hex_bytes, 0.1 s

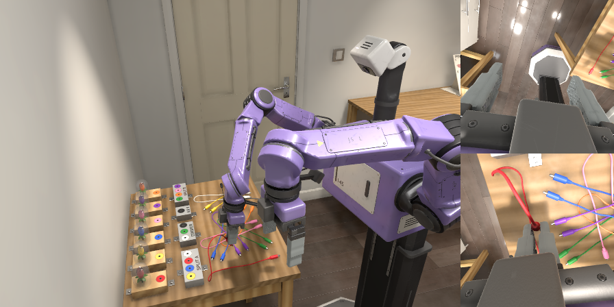R -39 767 847, -12 99 -3, -25 0 97, 10. L 78 500 535, 0 100 0, -36 0 93, 94. Base. Camera 882, -3 47 88, 100 6 0

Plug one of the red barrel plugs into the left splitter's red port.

90584185E7F78FF80BFEE800800800800800800000800800800
